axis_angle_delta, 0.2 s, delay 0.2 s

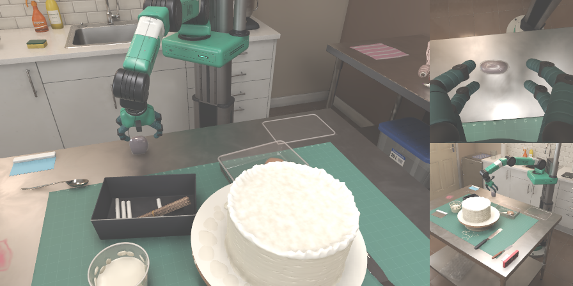R 595 134 94, -39 -35 -85, -66 75 -1, 72, tips 18 -44 147, 18 44 147, -18 44 147, -18 -43 146. Camera 1219 745 638, -72 -40 -57, -49 87 0

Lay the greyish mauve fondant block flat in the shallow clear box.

position: 0.4 -1.4 -0.1; rotation: -0.52 0.80 0.30 2.6; gripper: 7.2; thumb: 0.0 0.0 0.0; index: 0.0 0.0 0.0; middle: 0.0 0.0 0.0; ring: 0.0 0.0 0.0
